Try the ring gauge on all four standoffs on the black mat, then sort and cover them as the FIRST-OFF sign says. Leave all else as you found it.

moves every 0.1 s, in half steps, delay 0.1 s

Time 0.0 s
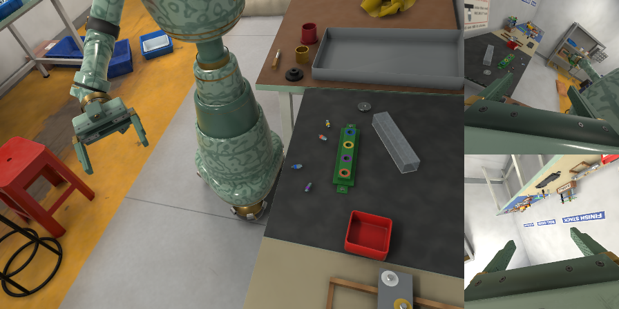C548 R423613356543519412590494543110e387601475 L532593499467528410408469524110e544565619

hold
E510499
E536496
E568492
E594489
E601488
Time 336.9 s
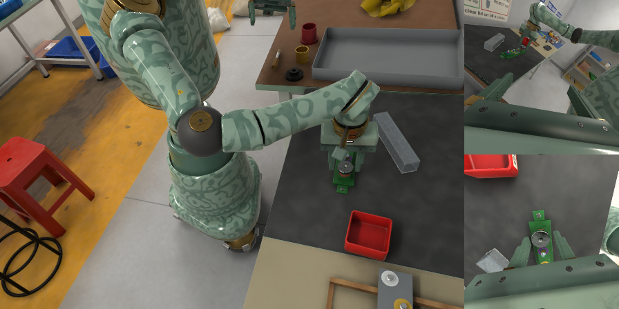C548 R539662372499600501404499529046e469601354 L509623479496528404405469494110e486598599

hold
R500500500500500500500
hold
hold
R499500498
R499502498500500500478
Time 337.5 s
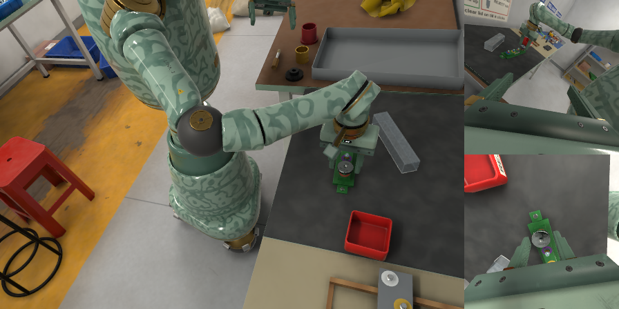C548 R539662372499600501408499539046e469601354 L509623479496528404405469494110e486598599

R500502500500498500500
R500500500500490500500
R500500500500452500500
R500500500500412500500
R500500500502394499500
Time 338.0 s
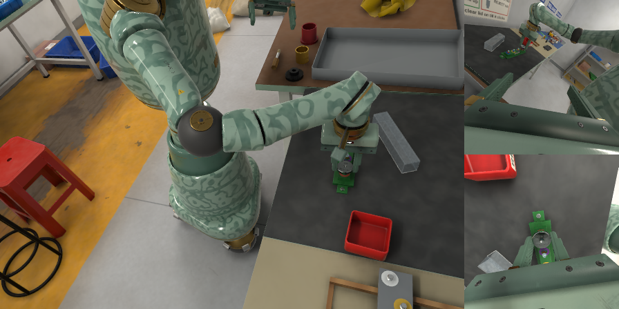C548 R539663371499600500401499515034e469601354 L509623479496528404405469494110e486598599

R500500500502390499500
R498500501502388499500
R498500501500388500500
R498500501500388500500e500512507
R498500501501388502500
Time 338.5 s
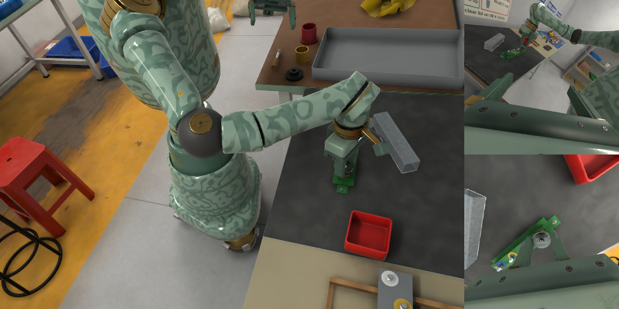C548 R539663371499600501429500430034e468603355 L509623479496528404405469494110e486598599

R498500501501388502500
R498500501501390502500
R498500501503390501500
R497500502502388499500
R497500502500390500500
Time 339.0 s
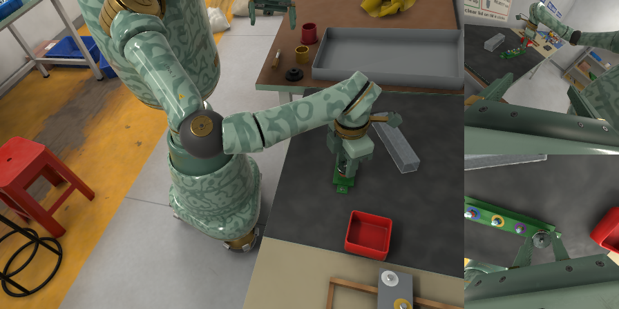C548 R539663371499600501525501403034e468605356 L509623479496528404405469494110e486598599

R496500500501390502500
R496498500501388502500
R496498500500388500500
R496498500500390500500e501512506
R497498499499388503500
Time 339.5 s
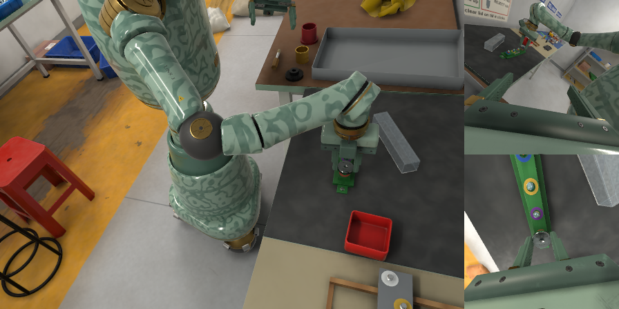C548 R539662372500600501598500483034e468606356 L510623479496528404405469494110e486598599

R497498499499388503500
R496498498500390500500
R496498498500390500500
R499498498500388500500
R501498502502388499500
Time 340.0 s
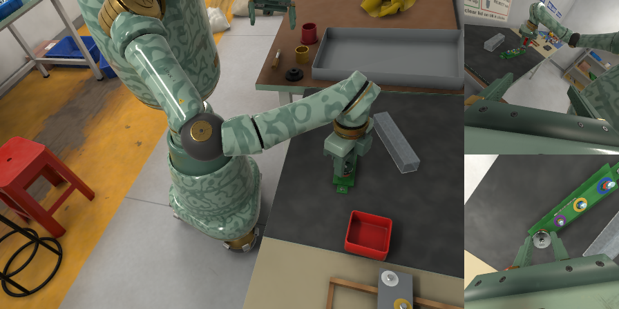C548 R538662371499600501565501576034e468608358 L509623479496528404405469494110e486598599

R500498500502388499500
R498496501502390499500
R498498501500390500500e500510507
R500498500500390500500
R500498500502396499500
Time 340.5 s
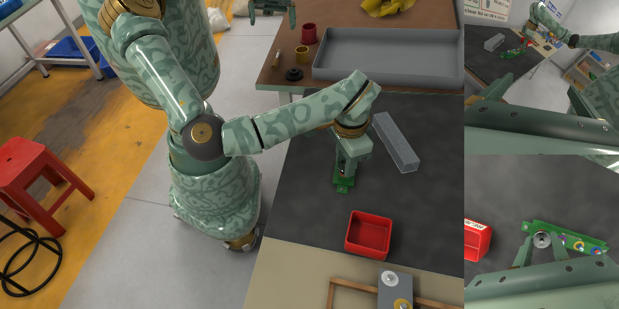C548 R539662372499600501467499594034e468610359 L509623479496528404405469494110e486598599

R500498500502434499500
hold
hold
hold
R499480503
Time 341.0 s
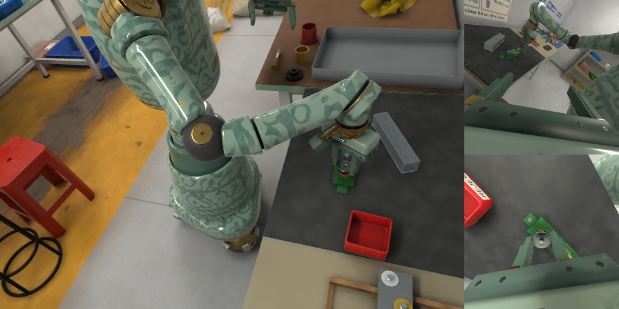C548 R539662372499600501433499574034e468611359 L509623479496528404405469494110e486598599

R502464508500502500500
R515464533500508500500
R527474558500516500500
R536482578500520500500
R538490586500520500500
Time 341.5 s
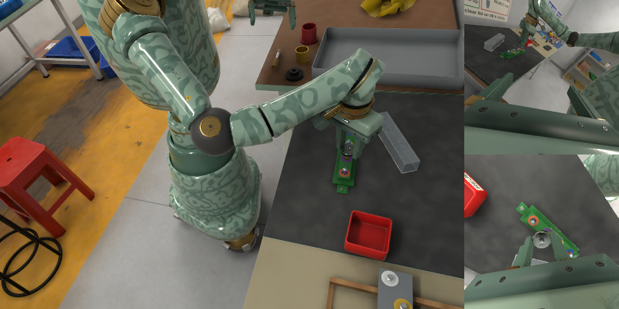C548 R543655380499600501439499580034e472608361 L509623479496528404405469494110e486598599

R540496590499522498500
R539500588499522498500
R539504588499522498500
R539508588500522500500
R539512588500522500500e545508573
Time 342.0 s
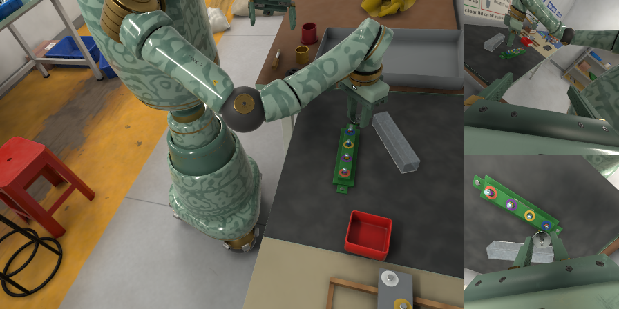C548 R554655404499600500457500590034e487609374 L509623479496528404405469494110e486598599

R538518586501522497500
R537526585501520497500
R536532578501520497500
R529540562499516498500
R520540542499510498500
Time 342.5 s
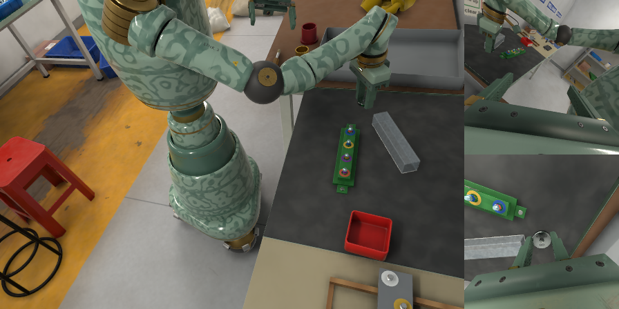C548 R564662427499600500476500597034e498610395 L509623479496528404405469494110e486598599

R510534522
R502526508501502497500
hold
R499502498
hold
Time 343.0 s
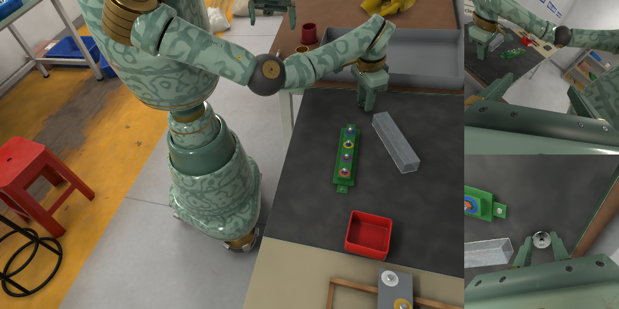C548 R566669431500600500479500598034e499611403 L509623479496528404405469494110e486598599

hold
R499502498
R499506498
R498508501501500502500
R498508501
R500508500500500500500
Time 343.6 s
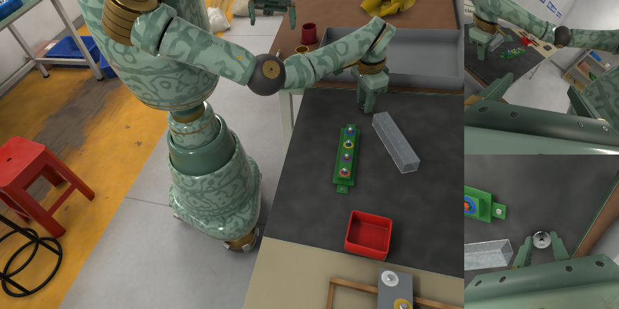C548 R566671431500600500479500598034e499611403 L509623479496528404405469494110e486598599

R500508500
R500498500
hold
hold
hold
